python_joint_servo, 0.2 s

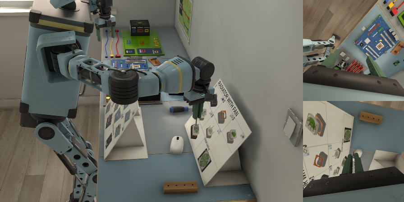R joints 108 61 -94 82 -88 89 -85, 516 -442 253, 1 0 -100, -96 -28 -1, 8. L joints 117 103 -96 141 -88 97 -28, 241 418 263, 0 2 -100, 91 41 1, 82. Torso joints 489. Base. Camera 88 -1515 1021, 19 83 -53, 98 -21 2
right.servo_j([1.890, 1.058, -1.634, 1.437, -1.537, 1.562, -1.476])
right.gripper.move(0.008)
left.servo_j([2.048, 1.803, -1.682, 2.470, -1.532, 1.684, -0.482])
left.gripper.move(0.082)
torso.move(0.489)
base.move(0.000, 0.000, 0.000)

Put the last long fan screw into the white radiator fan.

right.servo_j([1.891, 1.058, -1.635, 1.440, -1.538, 1.562, -1.474])
right.gripper.move(0.000)
left.servo_j([2.048, 1.805, -1.683, 2.468, -1.532, 1.684, -0.485])
base.move(0.009, 0.020, 0.090)
